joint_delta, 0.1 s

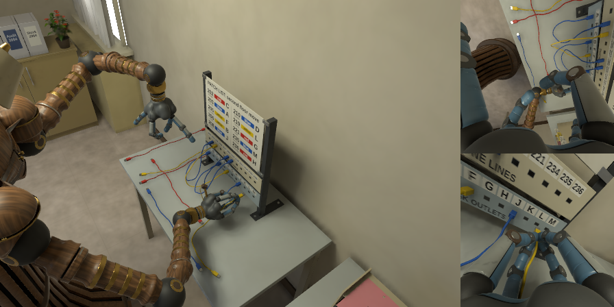R joints 35 57 -111 96 142 64 28, 840 -16 891, 99 13 -8, 11 -96 -24, 0, tips 0 -8 177, 7 2 176, 0 12 178, -12 -4 178. L joints 52 104 -75 115 109 -97 -75, 589 205 1198, 0 0 -100, 76 64 0, 21, tips 0 20 163, 146 0 158, 0 -20 163, -146 0 157. Torso joints 322. Base. Camera 374 -921 2049, 33 68 -65, 91 -42 2

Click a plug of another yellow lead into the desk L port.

R497500503491501493504500t500508495i487498492m500483490r515504491 L500499500500500501500501t500500500i499500501m500500500r500500500 B500500500
